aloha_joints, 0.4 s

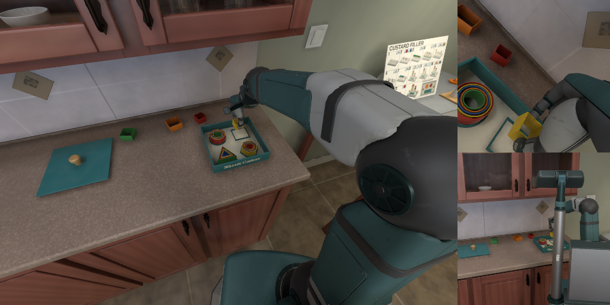R joints -22 5 108 30 -4, 538 204 988, 2 -4 -100, 90 43 0, 17, tips 15 23 124, 16 67 125, 6 44 72. Torso joints 478. Base. Head 6 50. Camera 17 181 1426, 64 7 -76, 11 -99 0
[-0.380, 0.079, 1.883, 0.529, -0.076, 0.18, 0.015, 0.023, 0.124, 0.016, 0.067, 0.125, 0.006, 0.044, 0.072, 0.478, 0.000, 0.000, 0.000, 0.106, 0.867]

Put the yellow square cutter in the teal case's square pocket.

[-0.358, 0.080, 1.882, 0.532, -0.086, 0.14, 0.015, 0.025, 0.123, 0.016, 0.066, 0.126, 0.006, 0.044, 0.073, 0.478, 0.000, 0.000, 0.000, 0.106, 0.867]
